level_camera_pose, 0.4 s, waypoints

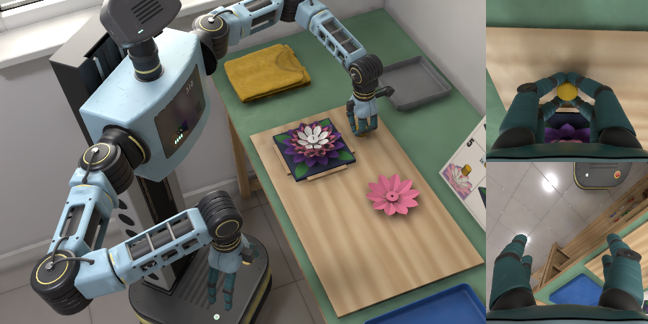R -129 1053 591, 0 100 0, 44 0 90, 112, tips 19 -66 131, 19 66 131, -19 66 131, -19 -66 131. L 216 1217 1137, 0 100 0, 34 0 -94, 0, tips 19 7 131, 19 -9 131, -19 -7 131, -19 9 130. Base. Camera 1250, -8 76 65, 99 10 0
R468763398500600500544500590112t500500500i500500500m500500500r500500500 L554804534500600500534500406000t500500500i500500500m500500500r500500500 B500500500

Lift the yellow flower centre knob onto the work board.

L554804534500600500534500406063t499534501i500465500m500463500r500535500
